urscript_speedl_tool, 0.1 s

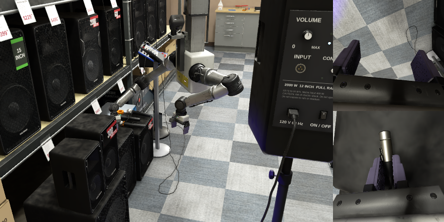R -417 1204 2253, 9 87 -49, -98 0 -20, 18. L 79 937 1756, -7 100 0, -68 -5 73, 94. Base. Camera 1806, 0 42 91, 100 0 0

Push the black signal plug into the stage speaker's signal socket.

speedl(in_tool([0.002, 0.003, -0.016, 0.00, 0.00, 0.00]), a=5) # right
rq_move(255) # right
speedl(in_tool([0.000, 0.000, 0.000, 0.00, 0.00, 0.00]), a=5) # left
rq_move(0) # left
set_base([0.000, 0.000, 0.00])
